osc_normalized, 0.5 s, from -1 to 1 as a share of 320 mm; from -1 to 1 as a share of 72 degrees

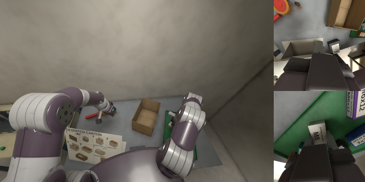R 325 -466 28, -1 0 -100, 54 -84 0, 44. L 407 42 347, 11 -22 -97, -61 -79 10, 0. Base. Camera 19 -23 961, 66 -18 -73, -26 -97 0

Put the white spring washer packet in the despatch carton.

[0.007, 0.004, 0.206, 0.001, -0.006, -0.003, 0.11, 0.000, 0.000, 0.000, 0.000, 0.000, 0.000, 0.99, 0.000, 0.000, 0.000]
